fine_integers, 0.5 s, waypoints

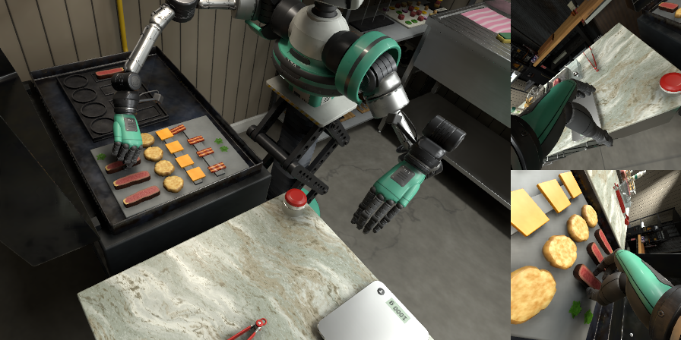R 653 -84 30, 42 -6 -91, 12 99 -1, 16, tips 15 24 124, 15 66 125, 7 44 73, -10 40 65, -21 40 59. L 322 495 194, 0 0 -100, -100 0 0, 96, tips 15 12 123, 21 -106 124, 4 -106 125, -13 -107 122, -28 -104 102. Base. Camera 943 668 848, -52 -46 -72, -76 64 14
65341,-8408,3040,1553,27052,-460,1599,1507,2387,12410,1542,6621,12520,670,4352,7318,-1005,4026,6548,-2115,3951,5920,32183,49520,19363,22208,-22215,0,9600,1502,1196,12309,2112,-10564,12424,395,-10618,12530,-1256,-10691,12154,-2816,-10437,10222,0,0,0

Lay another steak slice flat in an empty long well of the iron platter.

62694,-13743,6656,1553,27051,-458,42,1507,3087,12310,1593,6051,12424,676,4358,6790,-1001,4045,6123,-2141,4060,5458,32181,49524,19356,22208,-22219,5,9600,1500,1195,12310,2112,-10563,12425,394,-10616,12531,-1257,-10692,12153,-2816,-10436,10223,-1,0,1
